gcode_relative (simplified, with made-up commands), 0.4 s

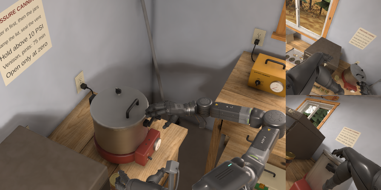R 456 -396 251, 61 45 -65, 55 35 76, 96, tips 15 -12 123, 21 106 124, 4 106 125, -13 107 122, -28 104 102. L 257 95 640, 38 -76 -53, -85 -51 11, 96, tips 15 12 123, 21 -106 124, 4 -106 125, -13 -107 122, -28 -104 102. Camera -27 589 1518, 35 -62 -71, -88 -48 -1

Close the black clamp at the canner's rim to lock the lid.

T1 G91 G1 X-2.7 Y-12.3 Z3.7 A2.4 B-4.4 C14.2 S96.0
T2 G91 G1 X0.1 Y0.0 Z0.0
